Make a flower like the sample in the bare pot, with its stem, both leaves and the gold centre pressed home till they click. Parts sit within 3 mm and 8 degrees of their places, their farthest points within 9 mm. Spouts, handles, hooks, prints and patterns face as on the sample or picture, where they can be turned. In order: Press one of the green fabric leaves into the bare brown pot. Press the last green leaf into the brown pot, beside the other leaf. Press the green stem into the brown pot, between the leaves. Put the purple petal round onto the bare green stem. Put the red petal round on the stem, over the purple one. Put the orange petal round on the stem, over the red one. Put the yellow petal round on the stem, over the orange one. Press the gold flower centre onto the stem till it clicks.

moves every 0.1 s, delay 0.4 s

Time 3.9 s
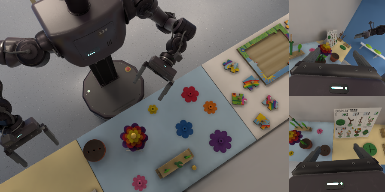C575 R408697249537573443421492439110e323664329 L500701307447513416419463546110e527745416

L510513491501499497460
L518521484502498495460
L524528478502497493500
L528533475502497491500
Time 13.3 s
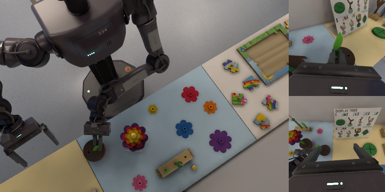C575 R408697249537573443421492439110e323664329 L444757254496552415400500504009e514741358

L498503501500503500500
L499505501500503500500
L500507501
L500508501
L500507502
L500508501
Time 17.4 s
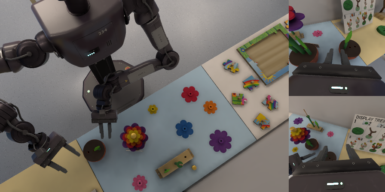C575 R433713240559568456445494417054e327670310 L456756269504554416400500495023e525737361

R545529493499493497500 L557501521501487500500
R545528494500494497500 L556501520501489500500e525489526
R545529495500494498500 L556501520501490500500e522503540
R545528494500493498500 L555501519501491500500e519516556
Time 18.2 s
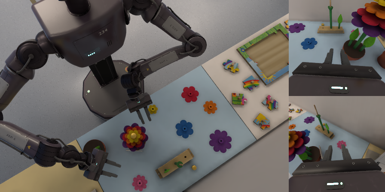C575 R473740232574562474470496405030e350698281 L504757288536557426410500456023e552713367

R539525497500483496500 L516499505499498500500
R538525498501482496500 L506499502
R537524499501483497500
R536524501501485498500 L499500501
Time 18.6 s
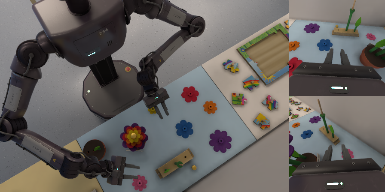C575 R493753230581558489488498401030e368709275 L524758294542558430414500448023e554722396

R530519502501489498500e559488498
R520513502500494499500e541490501
R509506501e524496502
R503503501500500500500e513499503
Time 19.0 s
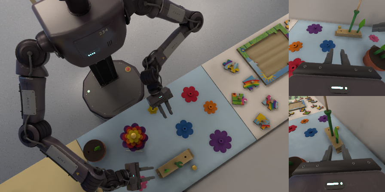C575 R508763229584554510512500401030e392711270 L527758295543558430415500447023e553723403

R500501501e508499502
hold
hold
hold
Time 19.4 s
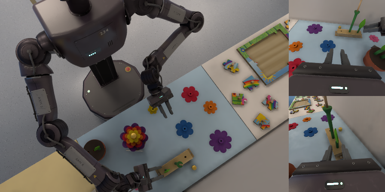C575 R518769230583552520523500403030e410708270 L527758295543557430415500447023e553723403

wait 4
R498499502 L497499501
R498498503 L496500501
hold
hold
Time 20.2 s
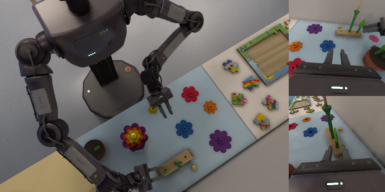C575 R519770230583552520523500403030e410708270 L527758295543557430415500447023e553723403

hold
R504503502
R510508503
R514510504
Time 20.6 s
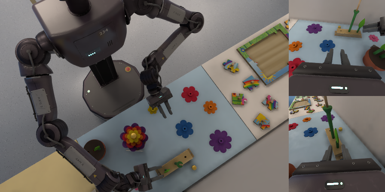C575 R518770230583552520523500403030e410708270 L527758295543557430415500447023e553723402

R514509504
R510506504 L498499502
R506503503
hold
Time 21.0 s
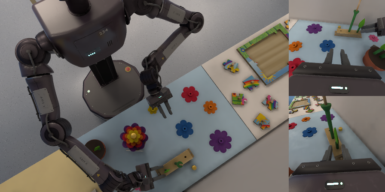C575 R520772230583552520523500403030e413708271 L526758295543557430415500447023e553723402

R499499502
hold
R498499502500500500470
hold
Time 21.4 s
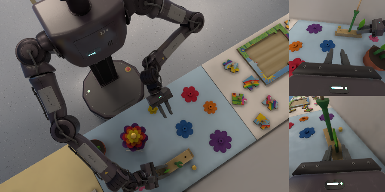C575 R526775231583552520523500403030e421709274 L527758295543557430415500447023e553723402

hold
hold
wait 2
R499498502
R499492502
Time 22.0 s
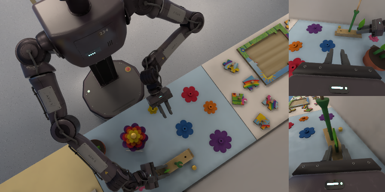C575 R526775231583552520523500403029e422709274 L527758295543557430415500447023e553723402

R498486502
R498483502
R497483502
R491483501500501499500
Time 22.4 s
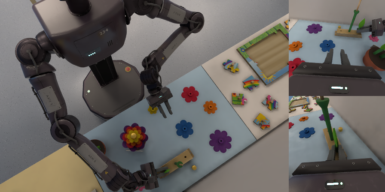C575 R526775231583552520523500403009e422709274 L527758295543557430415500447023e553723402

R481483501500503499500
R467481500501505499500
R457478499501507499500
R451477498500508498500
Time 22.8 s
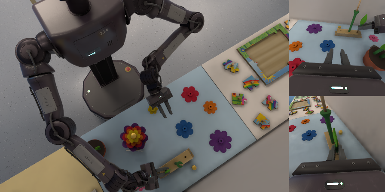C575 R526769231583552520523500403009e417707272 L527758295543557430415500447023e553723402

R449477499500508498500
R448479500500508499500
R449480500500507499500
R448482502500507499500
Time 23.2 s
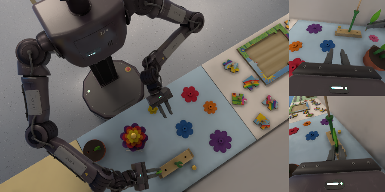C575 R513761230585551513515500401009e396709269 L527758295543557430415500447023e553723402

R448483503500506499500
R447485505500506500500
R447487507500506501500
R447490509500507501500
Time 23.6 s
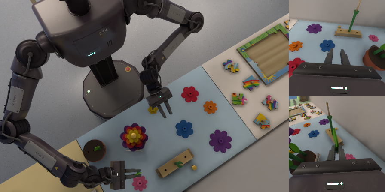C575 R490752229587550502503500400009e369707273 L526758295543557430415500447023e553723402

R447494511500508500500
R449500515500510500500
R452507519501513500500
R457513524500516500500
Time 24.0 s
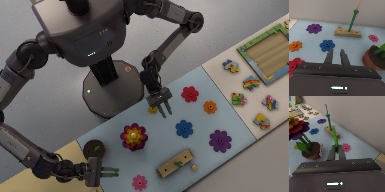C575 R470746230587550494494499400009e348698283 L526758295543557430415500447023e553723402

R464517528500517500500
R477515529500514501500
R489513527500509501500
R496513519500505501500
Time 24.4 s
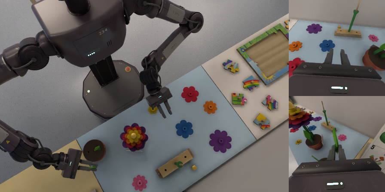C575 R444746237584550480477500403009e333680298 L526758295543557430415500447023e553723402

R499513510
R500508504
R500504502
R500501502
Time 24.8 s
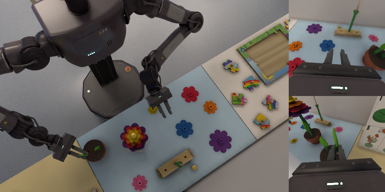C575 R433752249578551463457500410009e330667305 L526758295543557430415500447023e553723402

hold
hold
hold
hold
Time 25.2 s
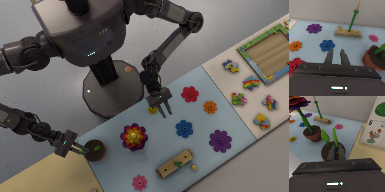C575 R432757251577552462456500410009e330669304 L526758295543557430415500447023e553723402

hold
hold
R501499501
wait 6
R500503501
R500508501
R500509501
R501508502
R500508501
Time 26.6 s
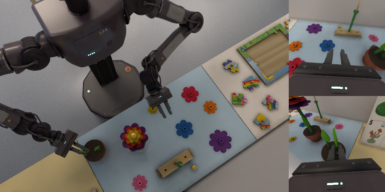C575 R433757251577552462456500410009e330669304 L526758295543557430415500447023e553723402

R501508501
R501508501
R500508501
R500508501
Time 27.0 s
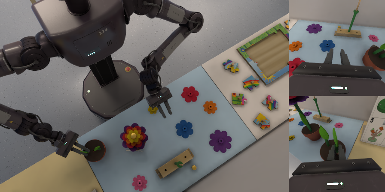C575 R432760251577552462456500410009e330672302 L526758295543557430415500447023e553723402

R500508502
R500509502
hold
hold
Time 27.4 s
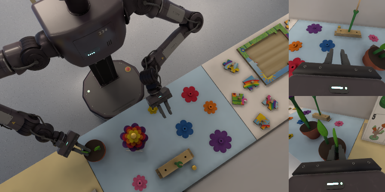C575 R433764251577551462456500410009e331675301 L526758295543557430415500447023e553723402

R500503502
R501499502
R501498502
hold
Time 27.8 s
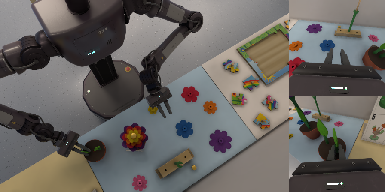C575 R432764251577551462456499410009e331675301 L526758295543557430415500447023e553723402

hold
hold
R501498502500500500515
hold
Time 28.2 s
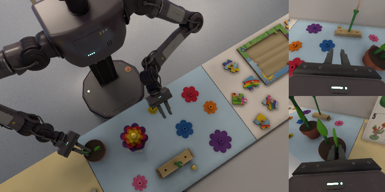C575 R432764251577552462456500410009e331674301 L526758294543557430415500447023e553724402

hold
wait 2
R499499501
R498499501 L499499500
R494495503 L500496494500503500500
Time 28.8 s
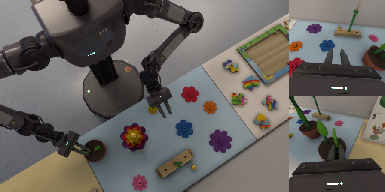C575 R433764251577552462456500410015e331674301 L526758295543557430415500447023e553723402

R490491506 L502492487499506499500
R486488509 L504490483499508499500
R485487510 L505487478499509500500
R484488509500499500500 L507486475499511500500
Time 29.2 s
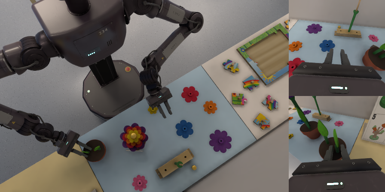C575 R432764251577552462456500410024e331674301 L526757294543557430415500448023e553723402

R486491510500496500500 L509484470499513500500e473526488
R487494511500493500500 L510482465499515499500e483518473
R487497513501489501500 L511479462499517499500e492510462
R485500516501486502500 L510478461499518500500
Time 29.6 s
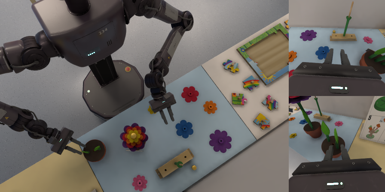C575 R426758254577552462456500410024e330666305 L528752285534556425409500459023e545733409

R483500518501486503500 L509478461499518500500
R482501519501488503500 L508479461498517500500
R484501516500491502500 L507485463498514500500
R488501512500494502500 L505493467499511500500
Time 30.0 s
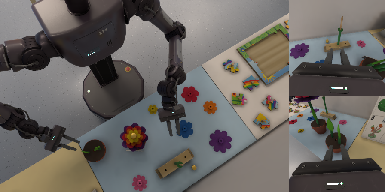C575 R420757259580553473468500405024e331658309 L533744269517554418402500481023e536741399

R494500507 L502500476499507500500
R498499503500499501500 L501503485e496498486
L501503494
L501500498
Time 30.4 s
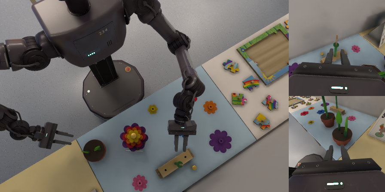C575 R412757266581556486483500401024e332653311 L536737251497553415400500504023e539736380

hold
hold
L500500502
hold
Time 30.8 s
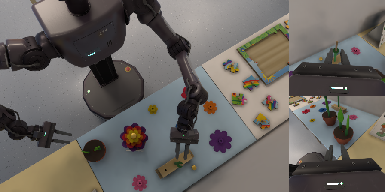C575 R411757267581558488485500401024e332651311 L536739245493552415400500508023e539734373

hold
hold
hold
hold
L502499502
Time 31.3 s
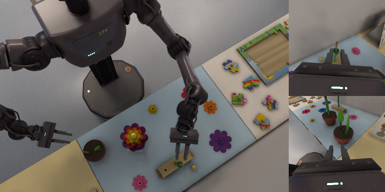C575 R411757267581557488485500401024e332651311 L536739245493552415400500508023e539734373

L503499502
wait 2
L500503495
L499507489
L498510486
L499510486
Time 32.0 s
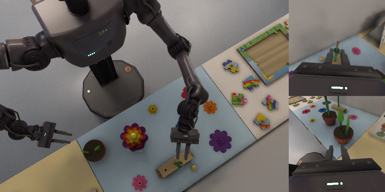C575 R411757267581557488485500401024e332651311 L537739245493552415400500508023e539734373

L500507489
L500504494
hold
L500500501
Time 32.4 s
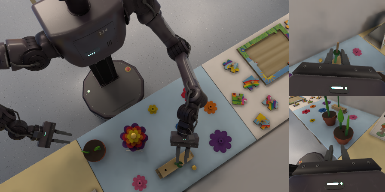C575 R411757267581557488485500401024e332651311 L537742240493552415400500508023e538733371

L500499502500500500477
hold
hold
hold
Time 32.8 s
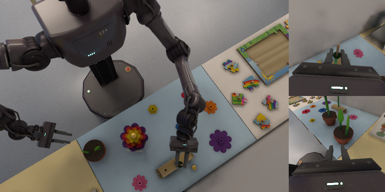C575 R411757267581557488485500401024e332651311 L537744236493552415400500508023e537733368

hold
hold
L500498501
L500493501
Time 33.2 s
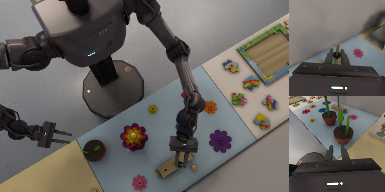C575 R411757267581557488485500401024e332651311 L536744237493552415400500508016e537733368

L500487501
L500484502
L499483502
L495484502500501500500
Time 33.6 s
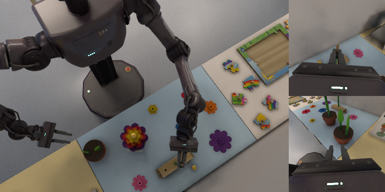C575 R411757267581557488485500401024e332651311 L536744237493552415400500508006e537733368

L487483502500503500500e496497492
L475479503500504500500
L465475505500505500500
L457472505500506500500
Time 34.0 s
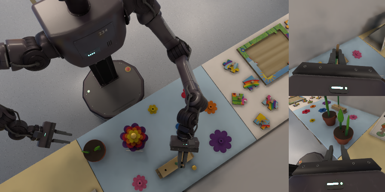C575 R411757267581557488485500401024e332651311 L536738237494552415400500508007e538731367

L455472505500507500500
L454472505501508500500
L453473506501508500500e487492477
L452473506500507500500
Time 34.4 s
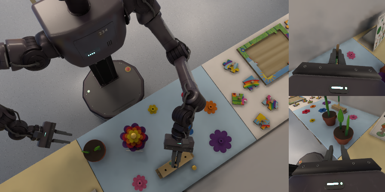C575 R411757267581557488485500401024e332651311 L526729237489552416401500513006e536730363

L452474506500507500500
L452475507500507500500
L452477508500506500500
L451479508499506501500e481491481
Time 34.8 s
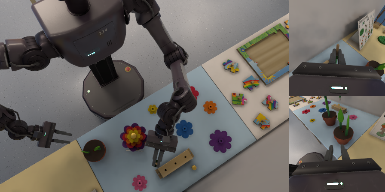C575 R411757267581558488485500401024e332651311 L506717239480553418403500524006e532727355

L450480509499506501500e485489483
L449484510499506501500e492486486
L449486512499506500500e490486486
L449491514499505500500e491486487
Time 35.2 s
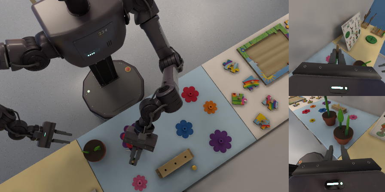C575 R411757267581557488485500401024e332651311 L484707241472553420406500533006e526722346

L449495516500504500500e489488488
L453500516500504500500e485492490
L459504515500504500500e492491493
L473508511e498495497
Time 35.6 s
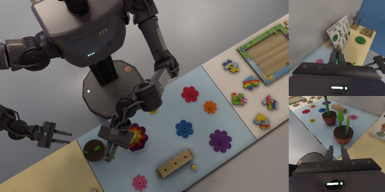C575 R411757267581557488485500401024e332651311 L462700245464552422409500542006e521716339

L487509507
L495507504501501501500
L499502502
hold
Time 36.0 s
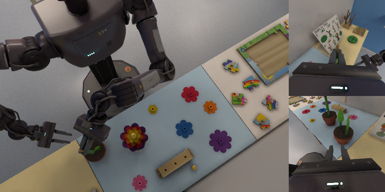C575 R411757267581557488485500401024e332651311 L441700251460552424412501547006e517712335

hold
hold
hold
hold
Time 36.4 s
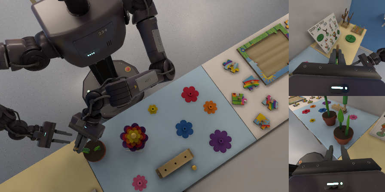C575 R412757267581558488485500401024e332651311 L437703252459552425412499548006e516713335

L501507502
L501517502
L500527502
L500534502499500500500
L501538502
L501536502
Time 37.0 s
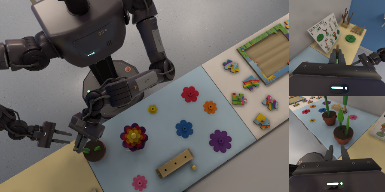C575 R411757267581557488485500401024e332651311 L437704252459552425412500548006e517713335

L500528501
L500519501e502508507
L500513502e500506505
L501509502e500504504
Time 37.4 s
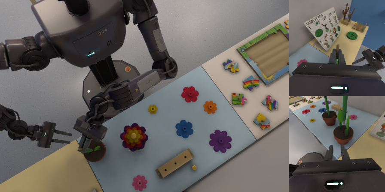C575 R411757267581557488485500401024e332651311 L437719252459552425412500548006e521721342

L501507502
L501509501
L501508501
L501507501
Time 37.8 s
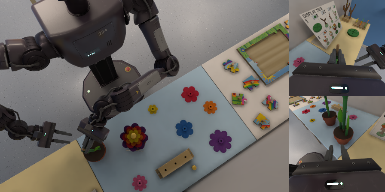C575 R411757267581557488485500401024e332651311 L437729252459552425412500548006e523725346

L500508501
L500509501500500499500
L501509501
hold
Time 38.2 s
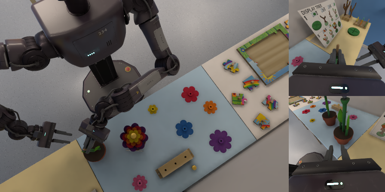C575 R411757267581557488485500401024e332651311 L437732252459552425412500548006e524726347

hold
hold
L501506501
L501503500
